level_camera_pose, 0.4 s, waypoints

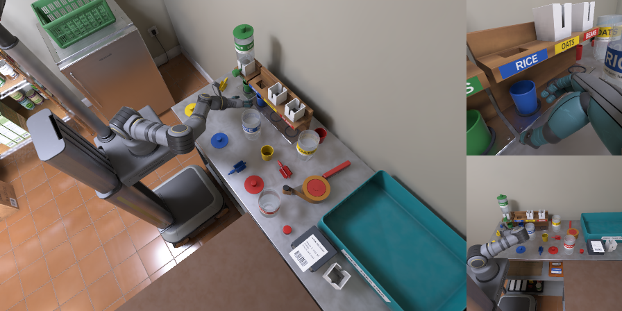R -65 1009 807, 41 61 68, 86 -2 -50, 59, tips 13 3 105, 18 75 106, 4 75 105. Base. Camera 1082, -11 89 45, 99 12 0
R484752452541561568586498450059t500500500i500500500m500500500 B500500500

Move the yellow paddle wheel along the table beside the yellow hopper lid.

R461752466523588542589499454057i500498500m500498500
